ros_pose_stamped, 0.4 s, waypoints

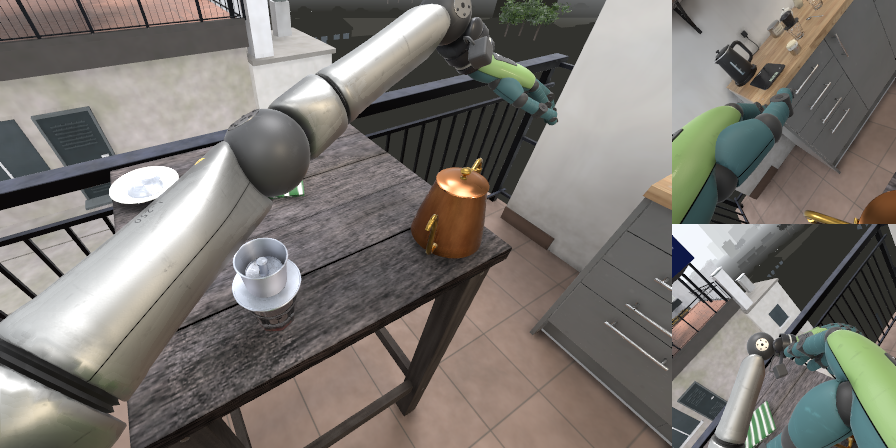R 438 -116 458, 19 94 -30, 98 -21 -5, 96, tips 15 -12 123, 21 106 124, 4 106 125, -13 107 122, -28 104 102. L 712 -89 196, 7 -19 -98, -33 92 -20, 15, tips 58 -97 81, 21 -125 114, 4 -128 120, -17 -129 111, -40 -116 92. Camera 128 26 457, 69 23 -69, 32 -95 0
right_pose: {position: {x: 0.4384, y: -0.1159, z: 0.4576}, orientation: {x: -0.637, y: -0.492, z: -0.449, w: 0.387}}
right_gripper: {position: 0.0960}
right_thumb: {thumb_x: 0.0149, thumb_y: -0.0120, thumb_z: 0.1231}
right_index: {index_x: 0.0211, index_y: 0.1056, index_z: 0.1242}
right_middle: {middle_x: 0.0039, middle_y: 0.1063, middle_z: 0.1253}
right_ring: {ring_x: -0.0126, ring_y: 0.1067, ring_z: 0.1216}
right_little: {little_x: -0.0282, little_y: 0.1043, little_z: 0.1022}
left_pose: {position: {x: 0.7121, y: -0.0887, z: 0.1963}, orientation: {x: -0.171, y: 0.980, z: -0.100, w: 0.018}}
left_gripper: {position: 0.0148}
left_thumb: {thumb_x: 0.0584, thumb_y: -0.0967, thumb_z: 0.0810}
left_index: {index_x: 0.0212, index_y: -0.1247, index_z: 0.1144}
left_middle: {middle_x: 0.0038, middle_y: -0.1283, middle_z: 0.1198}
left_ring: {ring_x: -0.0166, ring_y: -0.1287, ring_z: 0.1107}
left_little: {little_x: -0.0399, little_y: -0.1156, little_z: 0.0923}

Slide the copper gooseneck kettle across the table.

right_pose: {position: {x: 0.4384, y: -0.1158, z: 0.4576}, orientation: {x: -0.637, y: -0.493, z: -0.449, w: 0.387}}
left_pose: {position: {x: 0.7121, y: -0.0884, z: 0.1963}, orientation: {x: -0.171, y: 0.980, z: -0.100, w: 0.018}}
left_gripper: {position: 0.0000}
left_thumb: {thumb_x: 0.0230, thumb_y: -0.0473, thumb_z: 0.0806}
left_index: {index_x: 0.0170, index_y: -0.0516, index_z: 0.1261}
left_middle: {middle_x: 0.0063, middle_y: -0.0436, middle_z: 0.0792}
left_ring: {ring_x: -0.0099, ring_y: -0.0393, ring_z: 0.0701}
left_little: {little_x: -0.0226, little_y: -0.0382, little_z: 0.0629}
